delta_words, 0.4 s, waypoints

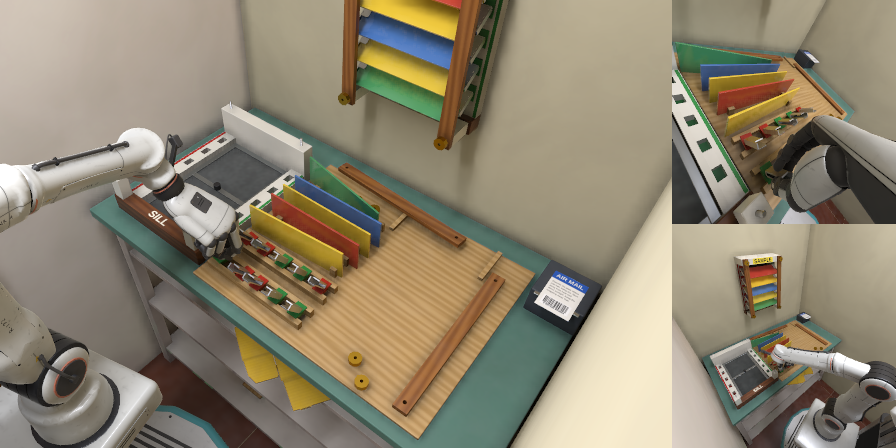R -261 949 844, -11 99 8, 96 13 -26, 10, tips 22 52 175, 32 80 176, 9 87 178, -14 59 82, -30 58 74. Base. Camera 1034, 1 72 70, 100 -2 0

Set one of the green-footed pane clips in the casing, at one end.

R left 2 up 58 away 6 tipaway 0 close 10t500509497i500499500m500491496r499502498l500501498
